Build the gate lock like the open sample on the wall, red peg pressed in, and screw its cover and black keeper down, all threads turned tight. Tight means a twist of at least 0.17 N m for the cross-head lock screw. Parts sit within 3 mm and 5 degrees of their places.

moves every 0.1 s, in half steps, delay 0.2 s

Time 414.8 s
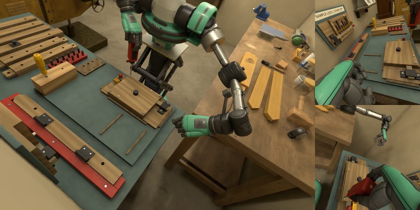C550 R495609421500600499552499414036t520521625i522572626m505571625r490543556l478541551e416578493 L555631330497593536600501505012t518472607i518434608m507456574r490460566l479461559e608603387

R573488450500530500500t497529491
R584492444497534501500e560454402
R584494444497536501500e571454406
R583494446498536499500e584458412
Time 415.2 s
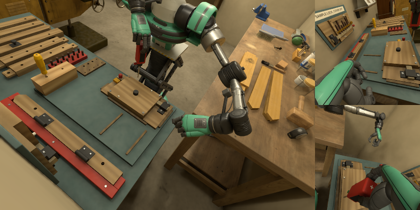C550 R509606411500600499534499406036t516521625i523572625m506572625r490543556l478541551e426570475 L555631330497593536600501505012t518472607i518434608m507456574r490460566l479461559e608603387

R582494448498536499500
R580492449497534501500
R575494451497530501500
R559500462497524501500e577480460
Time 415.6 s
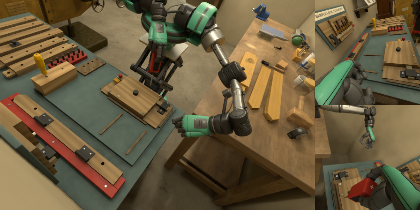C550 R527605399500600499508499400036t516521625i523572625m506572625r490543556l478541551e445562457 L555631330497593536600501505012t518472607i518434608m507456574r490460566l479461559e608603387

R541508474498518499500e559476479
R519510486498510499500e531480493
R503512497e513486501
Re501494503
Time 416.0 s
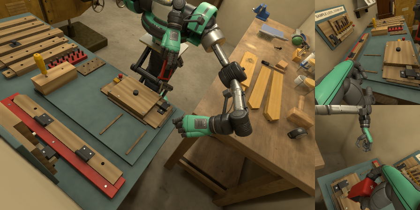C550 R536608392499600498494498400036t516521625i523572625m506572625r490543556l478541551e458558451 L555631330497593536600501505012t518472607i518434608m507456574r490460566l479461559e608603387

hold
hold
hold
R504502502
R506506500
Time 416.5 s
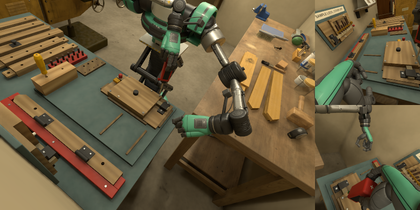C550 R536608393499600498495498400036t516521625i523572625m506572625r490543556l478541551e458557451 L555631330497593536600501505012t518472607i518434608m507456574r490460566l479461559e608603387

R506506500
R504504502t500529491i499486497m499485495
hold
R500498500
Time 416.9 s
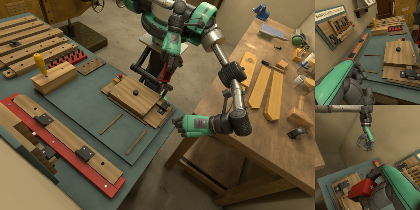C550 R537610392499600498495498400036t516521625i523572625m506572625r490543556l478541551e459558450 L555631330497593536600501505012t518472607i518434608m507456574r490460566l479461559e608603387

hold
hold
R500500500
R503502499
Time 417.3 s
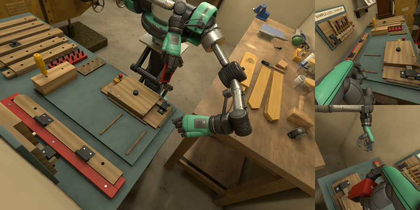C550 R537610392499600498495498400036t514521625i523571625m506572626r490543556l478541551e459558450 L555631330497593536600501505012t518472607i518434608m507456574r490460566l479461559e608603387

R502502501
R500504500
hold
R499500502
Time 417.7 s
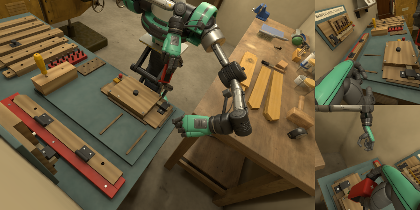C550 R538611392499600498495498400036t514521625i523571625m506572626r490543556l478541551e459558450 L555631330497593536600501505012t518472607i518434608m507456574r490460566l479461559e608603387

hold
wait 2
R500504500
R500510500
R499512502
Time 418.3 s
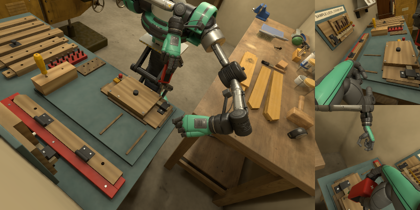C550 R538611392499600498495498400036t514521625i523571625m506572626r490543556l478541551e459559450 L555631330497593536600501505012t518472607i518434608m507456574r490460566l479461559e608603387

R499514502502500501500
R500516500
hold
Rt506529492
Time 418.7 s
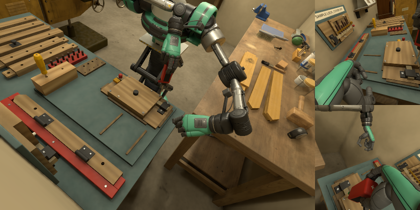C550 R538612392500600497495497400036t512521624i523571625m506573625r490543556l478541551e459559450 L555631331497593536600501505012t518472607i518434608m507456574r490460566l479461559e608603387

hold
hold
R499514502
hold
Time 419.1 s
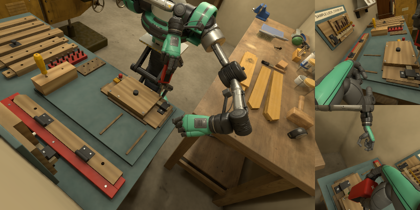C550 R538612392500600497495497400036t512520624i523571625m506573625r490543556l478541551e459559450 L555631331497593536600501505012t518472607i518434608m507456574r490460566l479461559e608603387

hold
R499514502
Rt505530491
hold
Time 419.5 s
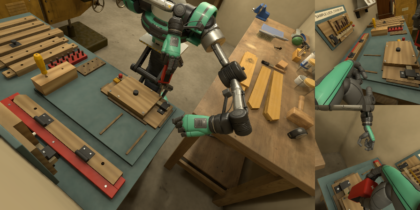C550 R538612392500600498495497400036t513520624i523571625m506572625r490543556l478541551e459559450 L555631330497593536600501505012t518472607i518434608m507456574r490460566l479461559e608603387

R500514500
hold
hold
hold
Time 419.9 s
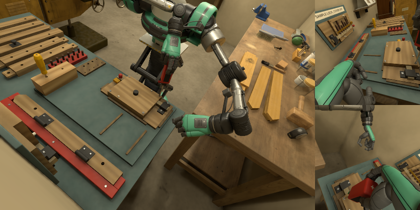C550 R538612392500600497495497400036t513520624i523571625m506572625r490543556l478541551e459559450 L555631331497593536600501505012t518472607i518434608m507456574r490460566l479461559e608603387

Rt506530491i498487496
hold
hold
hold
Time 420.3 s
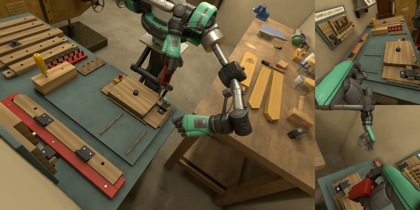C550 R538612392500600498495498400036t514521624i523571625m506572625r490543556l478541551e459559450 L555631330497593536600501505012t518472607i518434608m507456574r490460566l479461559e608603387

R500512500
hold
R499512502
hold
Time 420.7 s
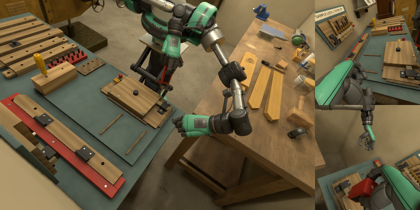C550 R538613392500600498495498400036t515521624i522571625m506572625r490543556l478541551e459559450 L555631330497593536600501505012t518472607i518434608m507456574r490460566l479461559e608603387

hold
R500512500
hold
hold
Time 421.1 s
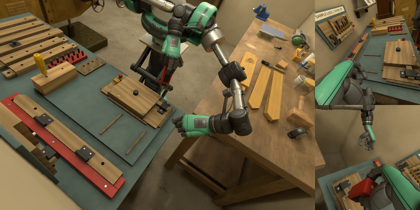C550 R538613392500600498495498400036t515521624i522572625m506572625r490543556l478541551e459559450 L555631330497593536600501505012t518472607i518434608m507456574r490460566l479461559e608603387

R499512502
hold
R500512500
R500512500
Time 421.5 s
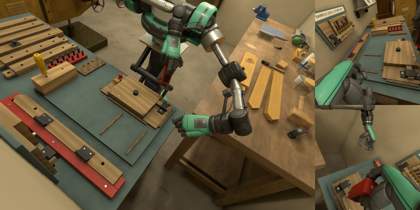C550 R538613392500600498495498400036t515521624i522572625m506572625r490543556l478541551e459559450 L555631330497593536600501505012t518472607i518434608m507456574r490460566l479461559e608603387

hold
hold
Rt518529492i499490498m498481494
Rt520529492
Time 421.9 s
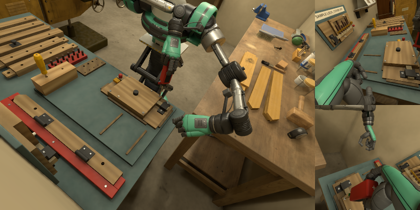C550 R538613392499600498496498400035t503521623i523569624m508575625r490543556l478541551e459560450 L556631330497593536600501505012t518472607i518434608m507456574r490460566l479461559e608603387

hold
Rt521530492m497481494
Rt522531491
hold
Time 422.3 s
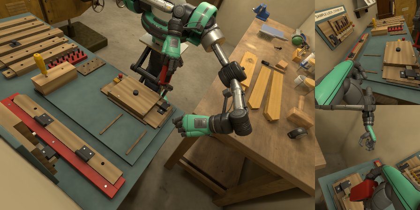C550 R538613392500600497496497400035t505521623i524568624m508574625r490543556l478541551e459560450 L555631330497593536600501505012t518472607i518434608m507456574r490460566l479461559e608603387

Rt524531491
hold
hold
hold
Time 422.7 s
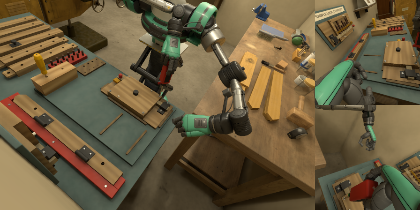C550 R538613392499600497497497400036t506521623i524568625m507574625r490543556l478541551e459560450 L555631331497593536600501505012t518472607i518434608m507456574r490460566l479461559e608603387

R500502500502492501500i497489497
R500494500502478501500e484498508
R500494500500474500500
R499492502498472499500
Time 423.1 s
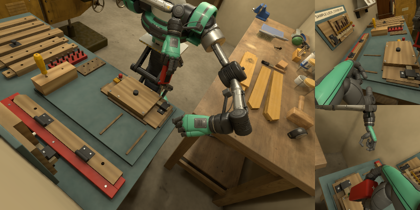C550 R538613392499600498504498400036t509520624i523569625m507573625r490543556l478541551e457560451 L555631330497593536600501505012t518472607i518434608m507456574r490460566l479461559e608604387

R501490503501472498500
R502490501501472498500t515532490m499485495
R502490501498472499500
R501488503498472499500
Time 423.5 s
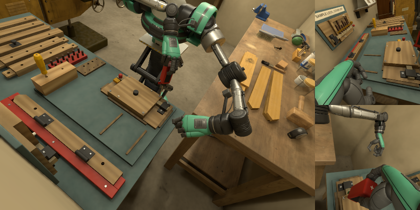C550 R537613392500600499527499404036t518520625i522571625m506571625r490543556l478541551e452563452 L555631330497593536600501505012t518472607i518434608m507456574r490460566l479461559e608603387

R501486503498470499500t507531490m500487495
R501486503501472498500t504530490i500485496
R501484503501484498500t500529491
R500492504t495528491i500484496m500490496
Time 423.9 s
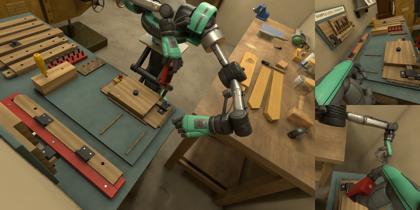C550 R538612392500600498549498413035t527521625i521572625m505569625r490543556l478541551e448567453 L555631330497593536600501505012t518472607i518434608m507456574r490460566l479461559e608603387

Rt493528491
Rt493528491
Rt493528491i500484496
hold
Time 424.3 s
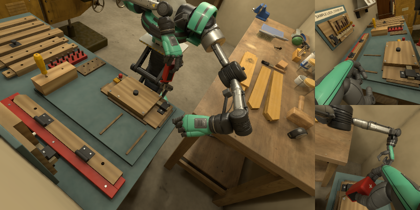C550 R538610393501600498553498415035t527522624i521573625m505569625r490543556l478541551e448567453 L555631330497593536600501505012t518472607i518434608m507456574r490460566l479461559e608603387

R500496500t494528491
R503486499500504500500
R507478499500510500500t495529491m500487495e513480499
R513484495500522500500e524474495
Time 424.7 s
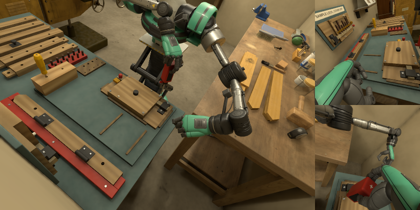C550 R538610392501600498552498415036t520521624i522572625m505571625r490543556l478541551e449567453 L555631330497593536600501505012t518472607i518434608m507456574r490460566l479461559e608603387

R518494488499530502500e535476489
R521498487499534502500e540476488
R521498487499534502500e544476488
R521498487500534500500e546478489
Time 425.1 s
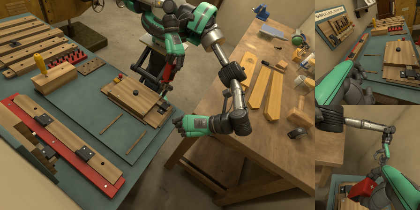C550 R541608390500600498537498407036t517521624i522572625m505572625r490543556l478541551e455561451 L555631330497593536600501505012t518472607i518434608m507456574r490460566l479461559e608603387

R521498487500534500500
R520504489499534502500t499528491i500485497m500485495
R520508489499530502500
R515516491499524502500
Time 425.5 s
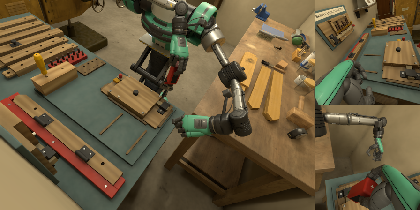C550 R545608387499600498511499401036t516521624i522572625m505572625r490543556l478541551e466558448 L555631330497593536600501505012t518472607i518434608m507456574r490460566l479461559e608604387

R509522495499518502500
R503520497
R502516501
R499508502
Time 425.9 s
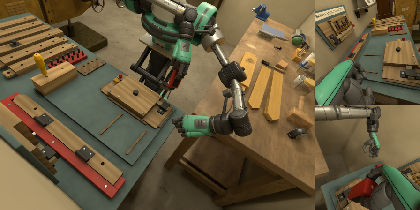C550 R548612385498600498495498400036t514521624i523571625m506573625r490543556l478541551e472558446 L555631330497593536600501505012t518472607i518434608m507456574r490460566l479461559e608603387

hold
hold
hold
hold
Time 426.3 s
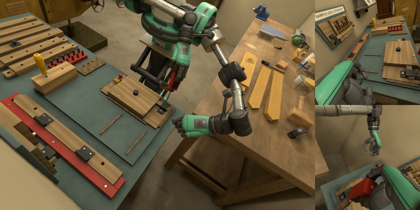C550 R548614385498600498495498400036t514521624i523571625m506573625r490543556l478541551e472559446 L555631330497593536600501505012t518472607i518434608m507456574r490460566l479461559e608603387

R503498499
R508502497
R509504495
R509502495
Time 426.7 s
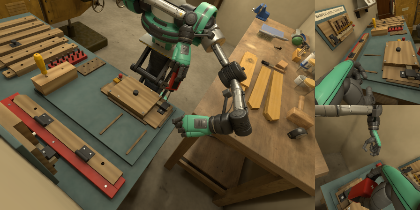C550 R549615385498600498495498400036t514521624i523571625m506573625r490543556l478541551e473559445 L555631330497593536600501505012t518472607i518434608m507456574r490460566l479461559e608603387

R505500498
R504500500
hold
hold
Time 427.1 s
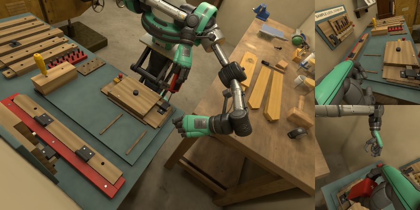C550 R550616384498600498495498400036t514521624i523571625m506573625r490543556l478541551e474560445 L555631330497593536600501505012t518472607i518434608m507456574r490460566l479461559e608603387

hold
R497500501
R496502500
R497504501
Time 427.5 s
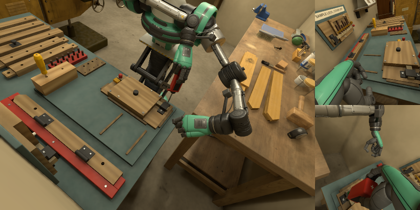C550 R550616384498600498495498400036t514521624i523571625m506573625r490543556l478541551e474560445 L555631330497593536600501505012t518472607i518434608m507456574r490460566l479461559e608603387

R499506502
hold
hold
R500504500
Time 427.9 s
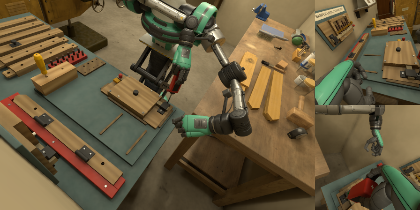C550 R550617384498600498495498400036t514521624i523571625m506573625r490543556l478541551e474561445 L555631330497593536600501505012t518472607i518434608m507456574r490460566l479461559e608603387

R500508500t503529492e500512496
R499510502e496518494
R499514502e497524492
Re498518495
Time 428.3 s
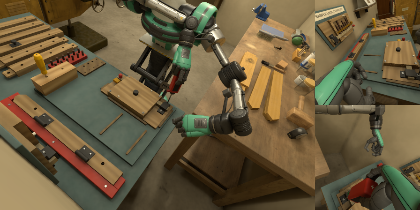C550 R550618384498600498495498400036t513521624i523571625m506573625r490543556l478541551e474563444 L555631330497593536600501505012t518472607i518434608m507456574r490460566l479461559e608603387

hold
R500514500
hold
hold
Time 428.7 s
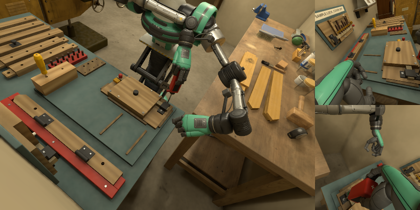C550 R550618384498600498495498400036t513520624i523571625m506573625r490543556l478541551e473564444 L555631330497593536600501505012t518472607i518434608m507456574r490460566l479461559e608604387

Rt505529492
hold
hold
hold
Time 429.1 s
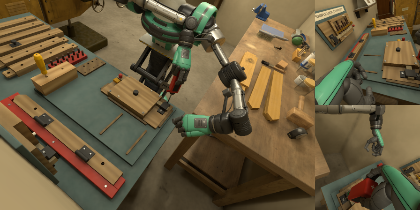C550 R550618384498600498495498400036t513520624i523571625m506573625r490543556l478541551e473564444 L555631331497593536600501505012t518472607i518434608m507456574r490460566l479461559e608604387

R499514502t506529491i498487496
hold
hold
hold
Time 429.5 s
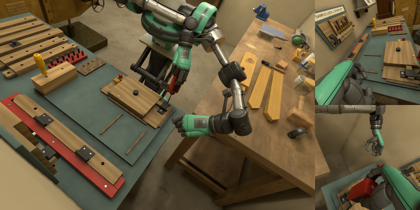C550 R550618384498600498495498400036t514520624i522571625m506572625r490543556l478541551e473564444 L555631331497593536600501505012t518472607i518434608m507456574r490460566l479461559e608604387

hold
hold
hold
R500512500
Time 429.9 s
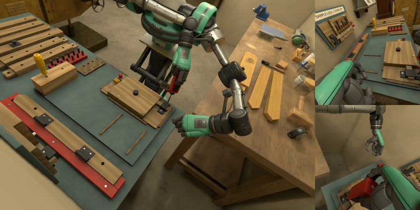C550 R550618384498600498495498400036t515521624i522571625m506572625r490543556l478541551e473565444 L555631330497593536600501505012t518472607i518434608m507456574r490460566l479461559e608604387

hold
hold
R501512503
hold
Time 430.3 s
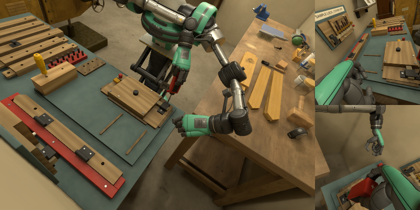C550 R550619384498600498495498400036t515521624i522571625m506572625r490543556l478541551e473565444 L555631330497593536600501505012t518472607i518434608m507456574r490460566l479461559e608604387

hold
R500512500
hold
hold
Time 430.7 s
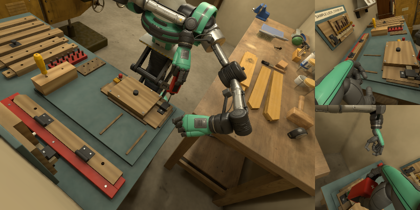C550 R550619384498600498495498400036t515521624i522571625m506572625r490543556l478541551e473565444 L555631330497593536600501505012t518472607i518434608m507456574r490460566l479461559e608604387

hold
hold
R501512503
hold
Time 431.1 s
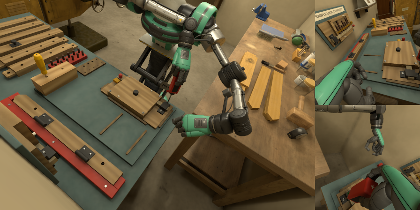C550 R550619384498600498495498400036t515521624i522571625m506572625r490543556l478541551e473565444 L555631330497593536600501505012t518472607i518434608m507456574r490460566l479461559e608604387

hold
R500512500
hold
Rt518530493i499491498m498481494
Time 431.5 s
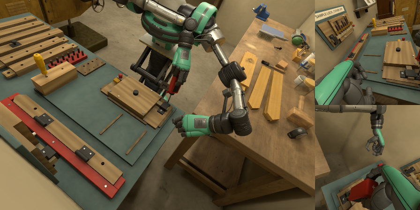C550 R550619384498600498496498400035t503521623i523568624m507574625r490543556l478541551e473565443 L555631330497593536600501505012t518472607i518434608m507456574r490460566l479461559e608604387

Rt521530493
Rt522530492
Rt523531492
Rt524531492i498491498
hold
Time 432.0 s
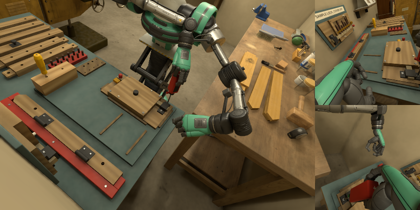C550 R550619384498600497497497400035t503520623i523567624m507574625r490543556l478541551e473565444 L555631330497593536600501505012t518472607i518434608m507456574r490460566l479461559e608604387

Rt525532491
hold
hold
R499502502503492499500
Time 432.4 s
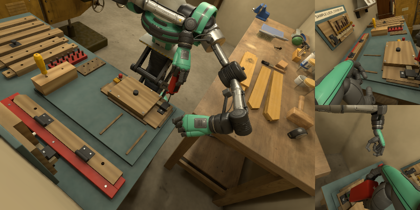C550 R550619384498600498497498400036t505520623i523568624m507574625r490543556l478541551e473565444 L555631330497593536600501505012t518472607i518434608m507456574r490460566l479461559e608604387

R499494502501480498500
R501492503500474500500
R504492502500472500500e481500505
R504490502501472498500
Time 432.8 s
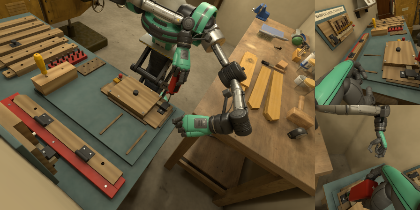C550 R550619384498600498509498400037t510520624i523569625m507573625r490543556l478541551e469566444 L555631330497593536600501505012t518472607i518434608m507456574r490460566l479461559e608604387

R503490503500474500500t516531490i498487497m498483494
R503488503498472499500
R501488503499472497500
R501486503499472497500m500486495
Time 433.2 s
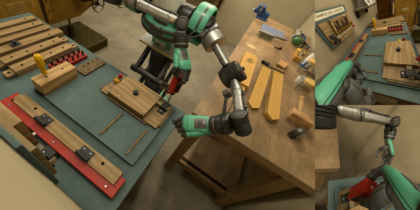C550 R550619384498600498533499406037t519520624i522571625m505572625r490543556l478541551e464568445 L555631330497593536600501505012t518472607i518434608m507456574r490460566l479461559e608603387

R502484505500472500500
R502484505500484500500t504530491i500485496
Rt500529491
R501488503t498528491
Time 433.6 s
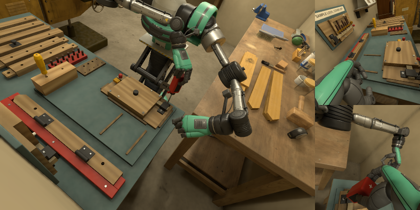C550 R550618384499600498553499415035t527521624i521572626m505569625r490543556l478541551e461571445 L555631330497593536600501505012t518472607i518434608m507456574r490460566l479461559e608603387

Rt495528492i500484496m501489496
hold
Rt493528492
hold
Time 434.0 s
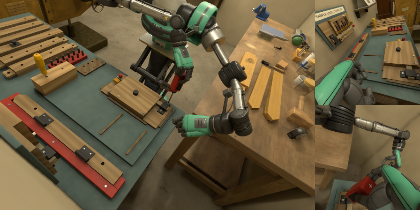C550 R551616385499600497553498415035t527521624i522572625m505569625r490543556l478541551e462571445 L555631330497593536600501505012t518472607i518434608m507456574r490460566l479461559e608603387

Rt493529491m500488495
R497486501500502500500
R496468498500506500500
R490458492500514500500t497529491i500485496e505474504
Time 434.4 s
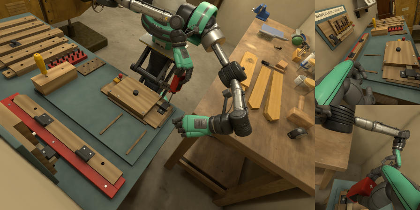C550 R550616385499600498552498415036t521521625i522572625m506571626r490543556l478541551e462570445 L555631330497593536600501505012t518472607i518434608m507456574r490460566l479461559e608603387

R484462482498526499500e509470504
R480472476498532499500e512476503
R478482476498534499500e512478503
R478496476500534500500t499529491m499484494e516488498
